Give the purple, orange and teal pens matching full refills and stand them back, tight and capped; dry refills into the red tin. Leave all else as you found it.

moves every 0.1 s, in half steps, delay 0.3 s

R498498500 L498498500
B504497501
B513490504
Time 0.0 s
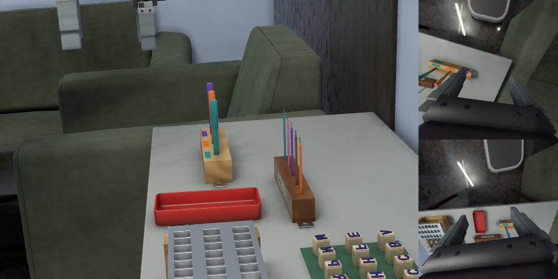C517 R441543532500600500484500599094e408424532 L462559613500600500485500599094e418449618

B524481508
B534473512
R508504494 B541468514
B543466515
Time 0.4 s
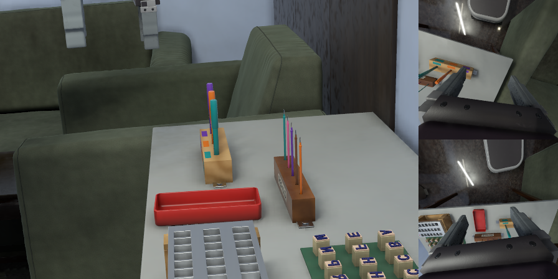C517 R446543531501600500483500599094e414424530 L467559612501600500484500599094e424449615

B541467514
B536471513
L492496504 B526479510
B516488506
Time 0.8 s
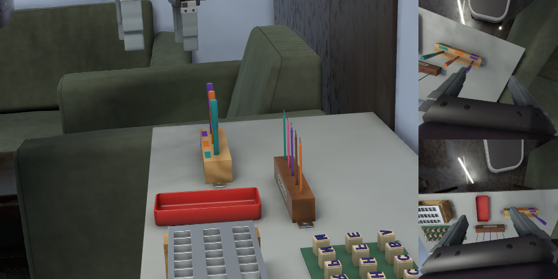C517 R471544523500600500479500598094e437424521 L488560604500600500479500598094e443449607

hold
hold
hold
hold
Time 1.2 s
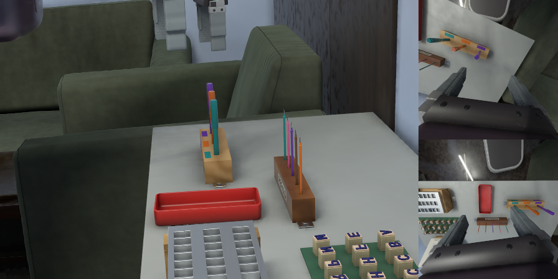C517 R480544520500600500477500597094e446424518 L496560602500600501477500597094e451448604

hold
hold
hold
hold
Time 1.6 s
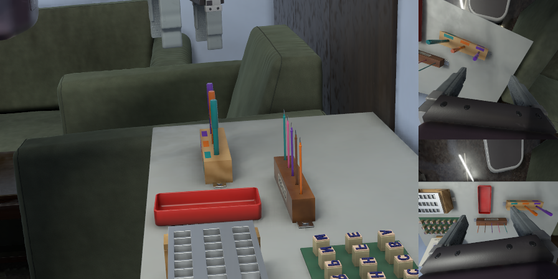C517 R479543521500600500477500597094e446424518 L495559603500600500477500597094e451449604

R497502512500504500460 L494504500498502494460
R503508524500508500460 L492512498499504488460
R510516543500514500460 L490520495499506480460
R513522559500520500476 L486528493500508472476
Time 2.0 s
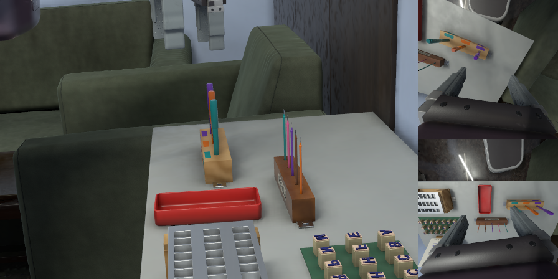C517 R480544522500600500478500598073e447425519 L495560602502600500478501598080e451449604

R514526569500524498500 L484532493498510466500
R514528573500526498500 L482534493498510466500
R514530575502528500500 L480534493500510464500
R516530573502528500500 L483532489500512464500
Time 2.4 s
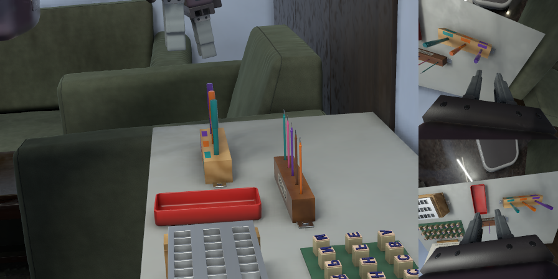C517 R482549533500600500492500600030e452429526 L493566601522598498484505599030e448448603

R516528575502526498500 L483532489500512464500
R516528575502526498500 L482532491500510464500
R516528575502526498500 L482530491502510464500
R518530577502526498500 L481532489502510464500
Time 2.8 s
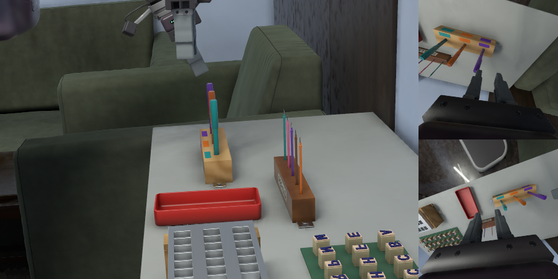C517 R486556550500600499513501599030e457436537 L489574599547588496495508600030e449455602

R518530575500526500500 L481532489500512464500
R516530575500528500500 L481532489500512462500
R516528573502528498500 L480530491502510464500
R516528573502526498500 L481530489502508464500
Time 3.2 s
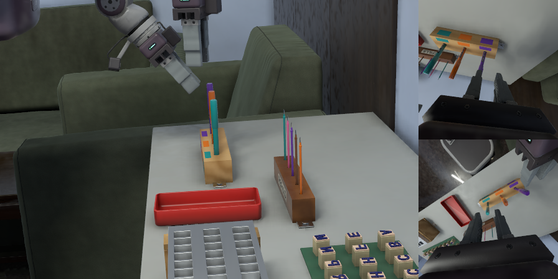C517 R490563567500600499533501594030e461445549 L485582596568573492505507600030e451471600

R514528569502524498500 L485530487502508466500
R514524563502522498500 L489530489502508468500
R511518549502518498500 L503532490501506476500
R506510528502510500500 L517534491501502486500
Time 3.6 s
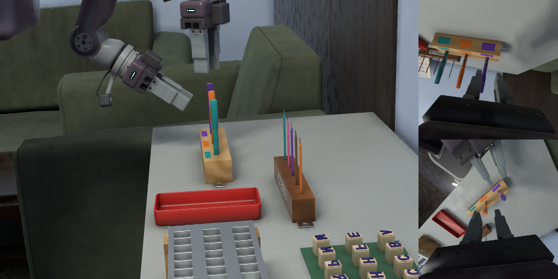C517 R493570583500600499551501586030e462455558 L482588594584553488513502599030e450492598

R501504514502504500500 L518526493
L514516495
L508508496
hold
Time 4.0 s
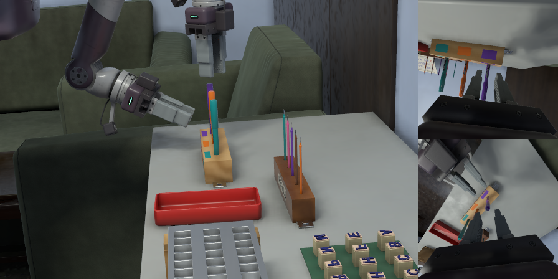C517 R495573590500600500559501581030e463460562 L484595592590542486515500599030e448505597

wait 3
R498498498
R498496498 L498496498
hold
hold
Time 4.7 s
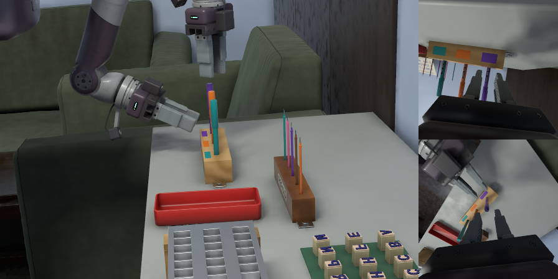C517 R495573590500600500559500581030e463460562 L486597592590542486515500599030e449506597

hold
R496502500 L504500500
R494506500 L512502499
R492512502 L524502497
R492518504 L532502496500502500500
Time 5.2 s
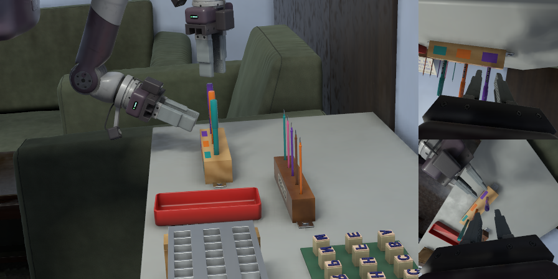C517 R495572590500600500559500581030e463460562 L486596592590542486515500599030e449506597

R492526504 L534502494
R494530502 L532500494
R494532500 L524498495
R496530500 L514496497
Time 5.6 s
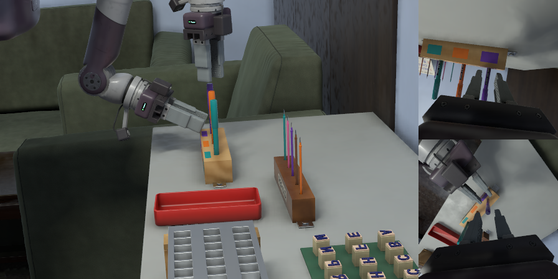C517 R493576591500600500559500581030e463463564 L492597591590542485516500599030e450505598

R498522500
R498512500 L500498498
R498506498
hold
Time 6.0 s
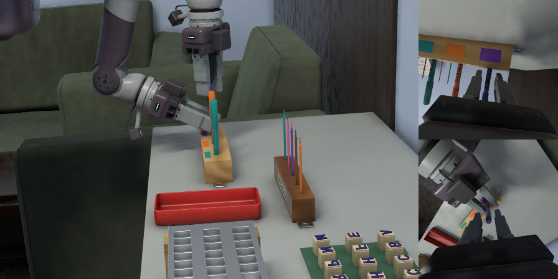C517 R493583591500600500559500581030e464468565 L497597591589542485516500599030e451505597

hold
R498498500500500500470 L498498500500500500470
hold
hold
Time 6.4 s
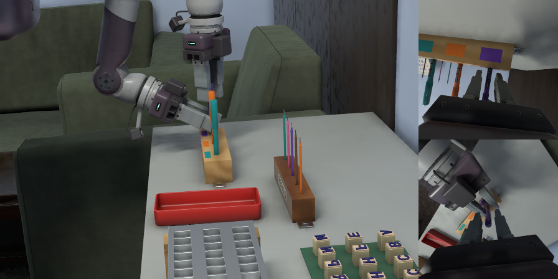C517 R493585591500600500559500581030e464469565 L497597591589542485516500599030e451505597

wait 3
R498496498
R498490498
R498484498
R498474498
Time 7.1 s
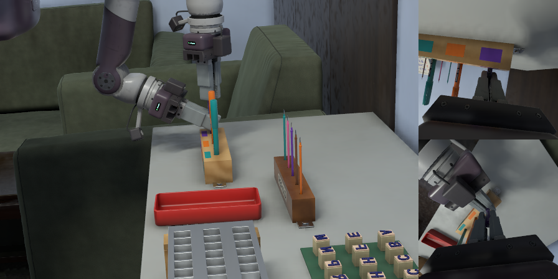C517 R493585591500600500559500581012e464469565 L497597591589542485516500599009e451505597

R498462500
R498458500
R498452500
R498450498
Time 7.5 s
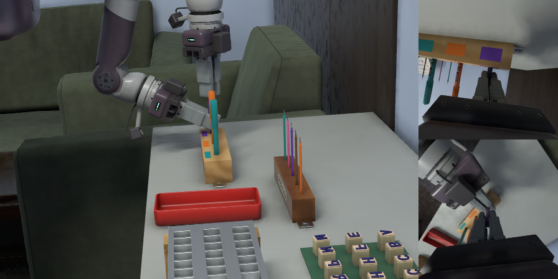C517 R493581591500600500559500581012e463465564 L497597591589542485516500599009e451505597

R498460498
R498474500
R498488500
hold
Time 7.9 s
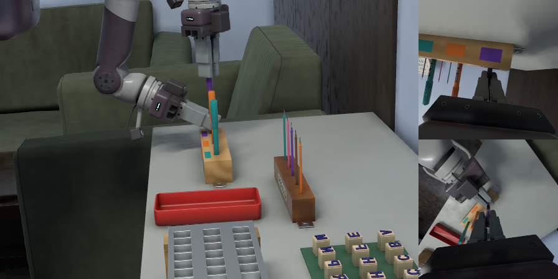C517 R493571591500600500559500581012e461457562 L497597591589542485516500599009e451505597

hold
R509498488
R522496473
R539498454
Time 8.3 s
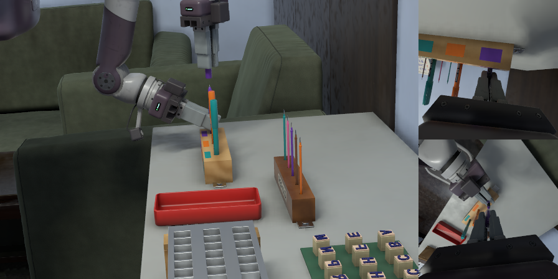C517 R493569591500600500559500581012e461456562 L497597591589542485516500599009e451505597

R550504439
R550526439
R543548446
R535572456
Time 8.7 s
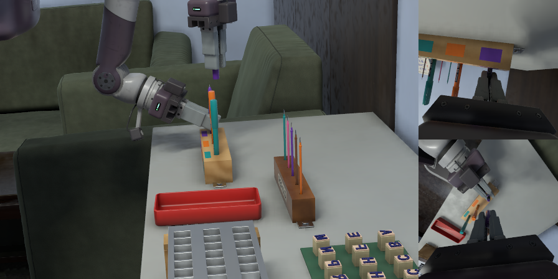C517 R499569584500600500559500581012e466457556 L497597591589542485516500599009e451505597

R528586466
R524592469
R519590475
R513586483
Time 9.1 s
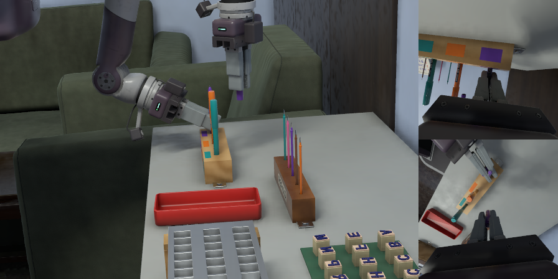C517 R509582573499600500559501581012e474470552 L497597591589542485516500599009e451505597

R507572490
R500554496
R498538500
R498520500
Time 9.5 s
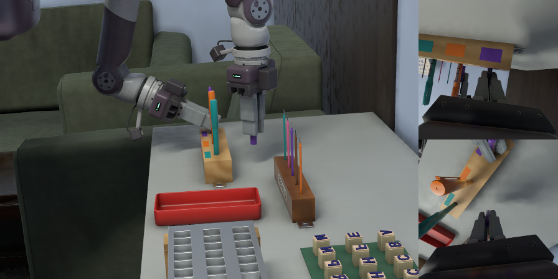C517 R513601568499600500559501581012e478487550 L497597591589542485516500599009e451505597

R498510500
hold
hold
R496500500500500500510
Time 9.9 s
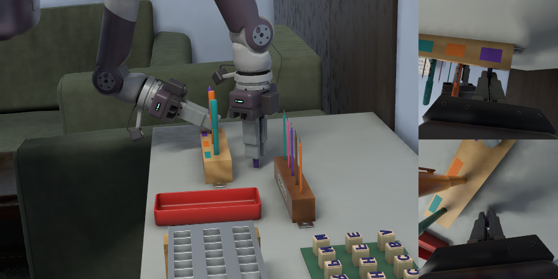C517 R513608568500600500559500581012e479493550 L497597591589542485516500599009e451505597

R496500500500500500504
hold
hold
R498496500500500500512
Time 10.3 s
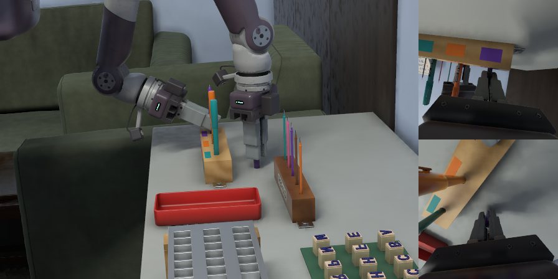C517 R513609568500600500559500581022e479493550 L497597591589542485516500599009e451505597

R498484500
R498470500
R498446502
R492426506
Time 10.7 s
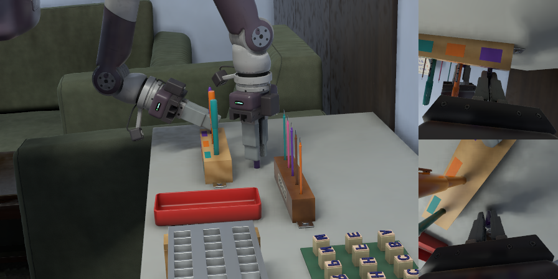C517 R513608568500600500559500581027e479492550 L497597591589542485516500599009e451505597

R483414515
R476410527
R468412536
R461416544
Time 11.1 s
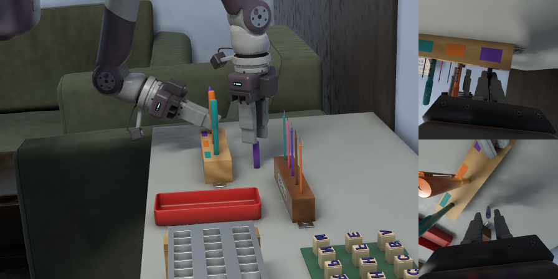C517 R512595569500600500559500581028e476478551 L497597591589542485516500599009e451505597

R453438553
R446460561
R446482561
R449500555
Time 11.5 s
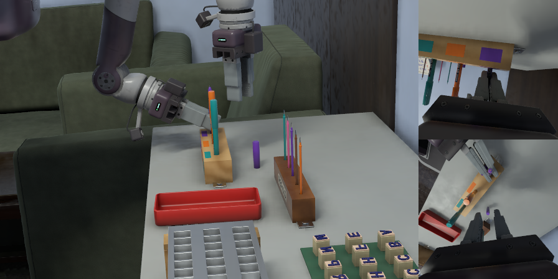C517 R505577577501600500559499581028e468462556 L497597591589542485516500599009e451505597

R466508536
R483508517
hold
R498500500
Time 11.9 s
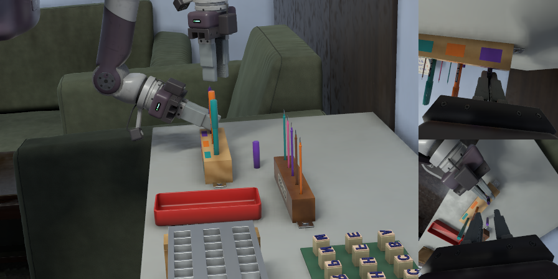C517 R494575590500600500559500581028e462461563 L497597591589542485516500599009e451505597

hold
hold
R498502500
R498510500
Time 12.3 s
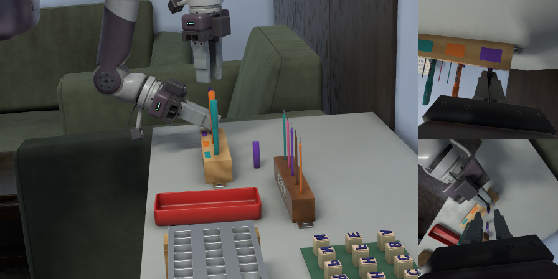C517 R493576591500600500559500581028e462462563 L497597591589542485516500599009e451505597

R498520500
R498530500
R498536500
R498534500
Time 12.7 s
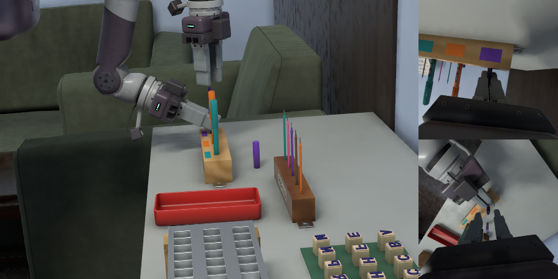C517 R493578591500600500559500581028e463464564 L497597591589542485516500599009e451505597

R498526500
R498516498
R498506498
hold
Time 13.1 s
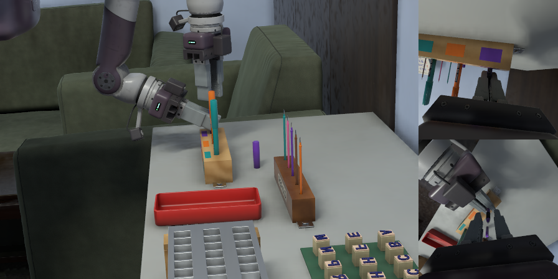C517 R493586591500600500559500581028e464470565 L497597591589542485516500599009e451505597

R498498500500500500472
hold
hold
hold
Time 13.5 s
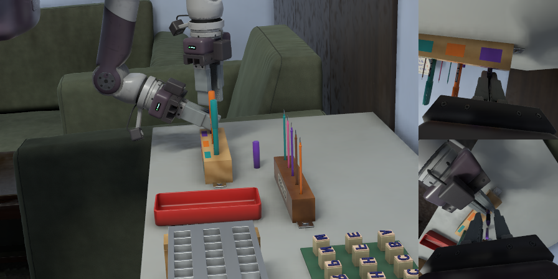C517 R493587591500600500559500581013e464471566 L497597591589542485516500599009e451505597

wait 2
R498498500500484500500
R498498500500466500500
R498498500500442500500
R498498498500422500500
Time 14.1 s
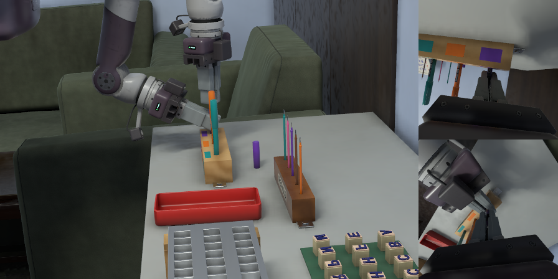C517 R493587591500600500555500584008e464471566 L497597591589542485516500599009e451505597

R498498498500422500500
R498498498500436500510
R498498500500464500507
R500498500
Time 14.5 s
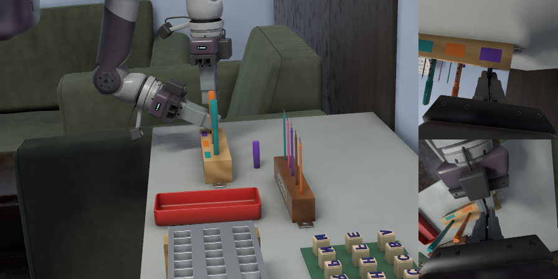C517 R493587591500600500506500600008e464471566 L497597591589542485516500599009e451505597

R504498500
R508498498
R508498494
R507498490
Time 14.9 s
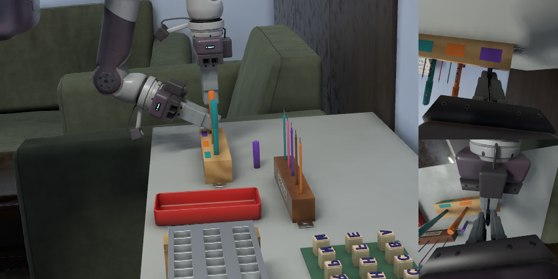C517 R493587592500600500490500599015e464471565 L497597591589542485516500599009e451505597

R494498492
R482498495
R474498495
R476498497 L498498500498498500500
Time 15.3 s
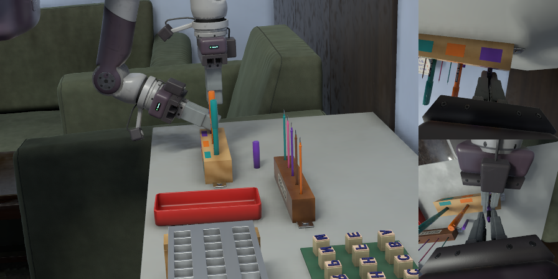C517 R495587591500600500490500599015e465471565 L497597590589542485516500599009e451505597

R486500505
R495498516 L500498500
R507498514
R518498505
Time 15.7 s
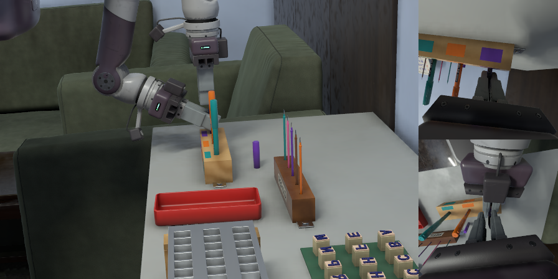C517 R490587591500600500490500600015e463470566 L497597591590542486516500599009e451505597

R522498503
R520498501
R510498493
R499498484
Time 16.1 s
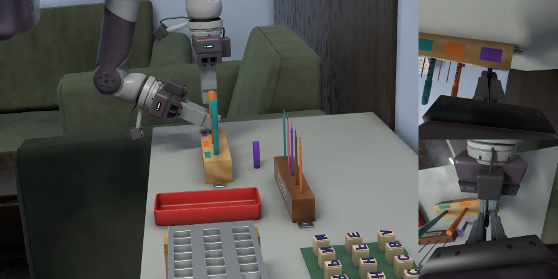C517 R494587592500600499490501600015e464472566 L497597591589542486515501599009e451505597

R489498485
R480498491
R476498495
R478498497
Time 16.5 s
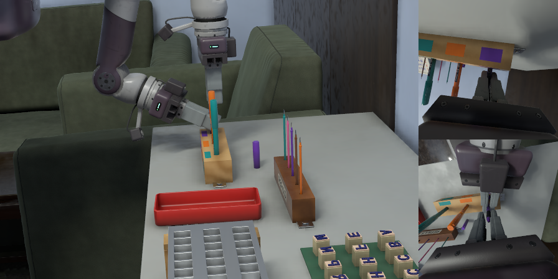C517 R494587591500600500490500600015e465471565 L497597591589542486516500599009e451505597

R486498505
R495498516
R507498514
R518498505
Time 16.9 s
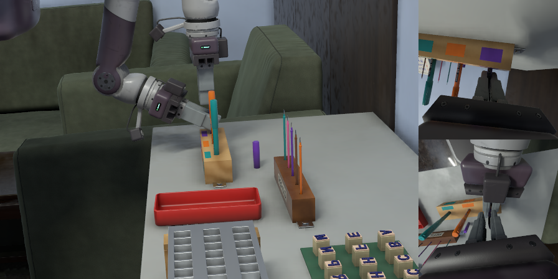C517 R491586590500600500490500600015e464470565 L497597591590542486516500599009e451505597

R522498503
R520498501
R510496493
R499496484
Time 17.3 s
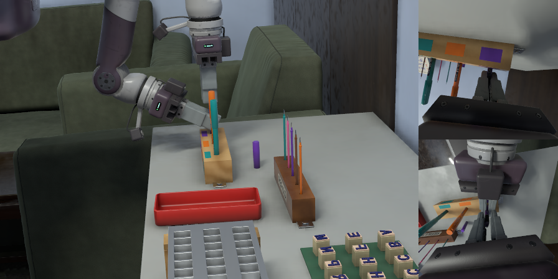C517 R494587592500600499490501600015e464472566 L497597591589542486515501599009e451505597

R489498485
R482498493
R476500495
R476500497
